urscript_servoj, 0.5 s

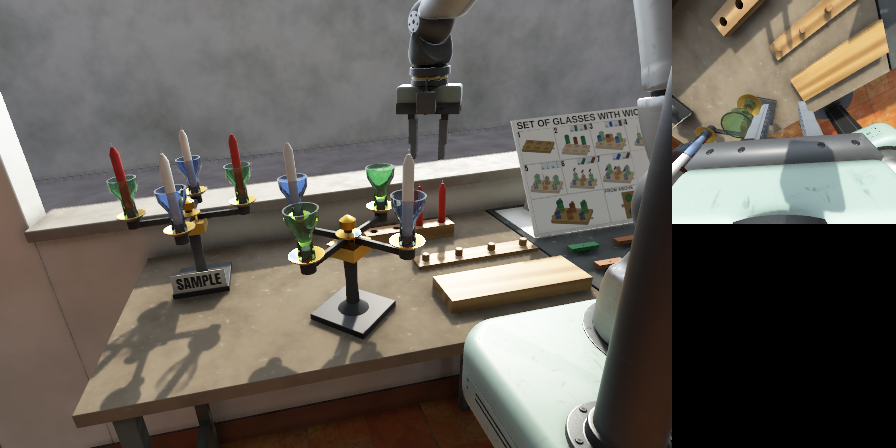R joints -10 13 6 111 0 56 45, 466 116 280, 0 2 -100, -50 -87 -1, 40. Torso joints 470. Base. Camera -282 416 488, 91 -14 -40, -18 -98 -7
servoj([-0.1668, 0.2247, 0.1019, 1.9385, -0.0039, 0.9778, 0.7902])
rq_move(163)
set_torso([0.470])
set_base([0.000, 0.000, 0.0000])

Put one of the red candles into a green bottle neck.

servoj([-0.0525, 0.5209, 0.0484, 1.6465, -0.0195, 0.9729, 0.6272])
